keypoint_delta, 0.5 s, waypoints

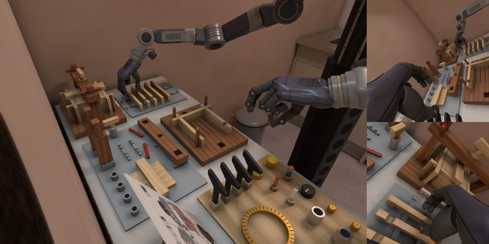R -225 485 882, 7 100 5, -83 8 -55, 26, tips 15 26 124, 24 67 126, 7 68 125, -10 40 66, -21 39 60. L 183 294 431, -43 88 20, 80 47 -37, 46, tips 15 -16 124, 24 -78 125, 6 -78 125, -10 -40 66, -22 -39 60. Base. Camera 549, 0 59 81, 100 0 0

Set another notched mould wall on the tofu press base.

R499512501492500494509498505t500504500i500494500m500494500r500500500l500500500 L500500500504502498497498502t500500500i500500500m500500500r500500499l500500500 B500500500
